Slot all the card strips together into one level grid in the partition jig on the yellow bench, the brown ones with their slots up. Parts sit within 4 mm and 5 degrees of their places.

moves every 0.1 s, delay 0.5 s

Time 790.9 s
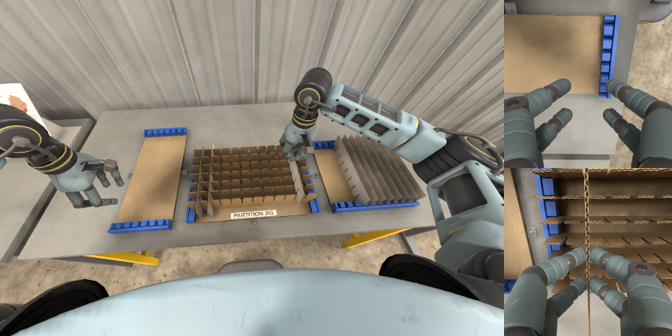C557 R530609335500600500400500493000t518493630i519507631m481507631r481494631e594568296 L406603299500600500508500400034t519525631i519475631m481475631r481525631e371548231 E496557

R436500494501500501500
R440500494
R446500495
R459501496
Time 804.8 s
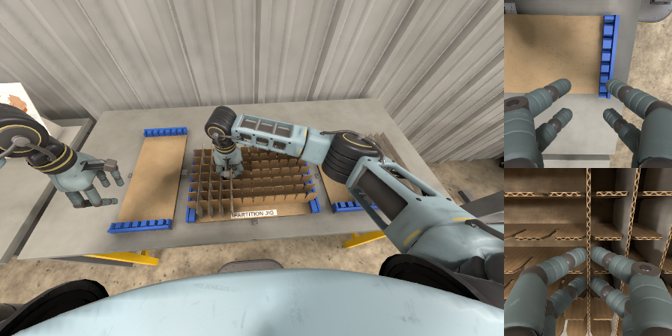C557 R481630332500600499400500493002t518492631i519510631m481510630r481492631e553575304 L406602299500600500508500400034t519525631i519475631m481475631r481525631e372548231 E496557

R504479499
R509472500
R522473501
R536479502
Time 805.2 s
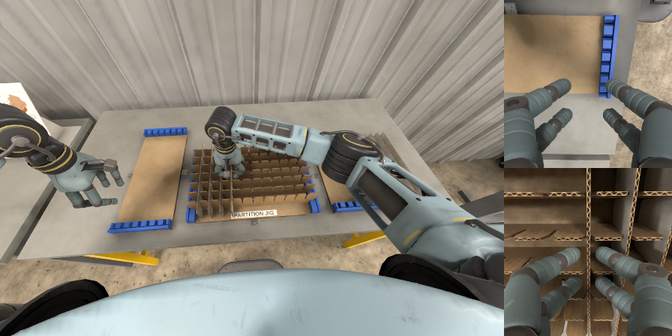C557 R481630331500600499400500493015t518485631i519516631m481516631r481485631e553575304 L406602299500600500508500400034t519525631i519475631m481475631r481525631e372548231 E496557

R551488503
R562494504t500503500i500497500m500497500r500503500
R568498504i500495499m500496499r500505499
R570500504i500497500m500497500r500503500
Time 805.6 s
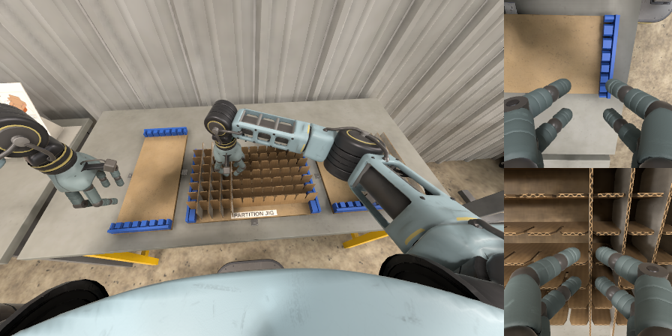C557 R482624331500600499400500493015t518485631i519516631m481516631r481484631e554573305 L406602299500600500508500400034t519525631i519475631m481475631r481525631e372548231 E496557

R570500504t500503499i500494498m500495498r500506498
R570500504t500500501i500500501m500500501r500500501
R570500504t500503499i500495498m500496499r500505498
R571501504t500498501i500502501m500503501r500498501
